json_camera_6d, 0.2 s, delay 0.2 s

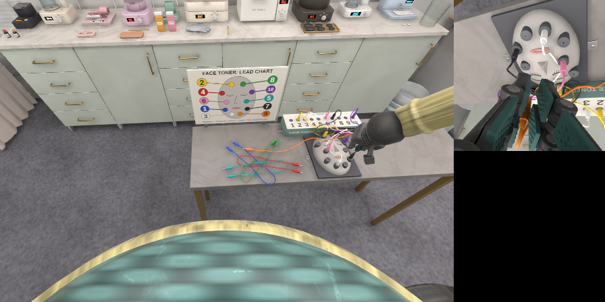R 463 -29 765, 25 13 96, -88 -38 28, 11. Base. Camera 808, 0 -60 -80
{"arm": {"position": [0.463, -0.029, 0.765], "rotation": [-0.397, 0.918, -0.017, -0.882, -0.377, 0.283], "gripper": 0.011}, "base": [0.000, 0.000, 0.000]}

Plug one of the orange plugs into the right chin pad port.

{"arm": {"position": [0.493, 0.015, 0.807], "rotation": [-0.382, 0.924, -0.018, -0.891, -0.363, 0.274], "gripper": 0.006}, "base": [0.000, 0.000, 0.000]}
